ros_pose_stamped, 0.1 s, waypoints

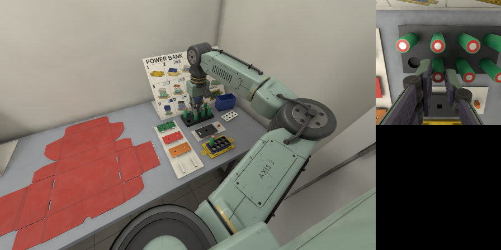R 681 -260 80, 0 0 -100, 9 -100 0, 16. Base. Head -22 46. Camera 231 -31 490, 64 -26 -72, -38 -93 0
pose: {position: {x: 0.6808, y: -0.2604, z: 0.0805}, orientation: {x: 0.999, y: 0.047, z: 0.001, w: 0.001}}
gripper: {position: 0.0162}
base: {forward: 0.0000, left: 0.0000, turn_left: 0.000}
head: {pan: -0.389, tilt: 0.800}

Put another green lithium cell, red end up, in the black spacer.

pose: {position: {x: 0.6808, y: -0.2604, z: 0.0955}, orientation: {x: 0.999, y: 0.042, z: -0.001, w: 0.007}}
gripper: {position: 0.0106}
base: {forward: 0.0001, left: 0.0003, turn_left: 0.000}
head: {pan: -0.387, tilt: 0.800}
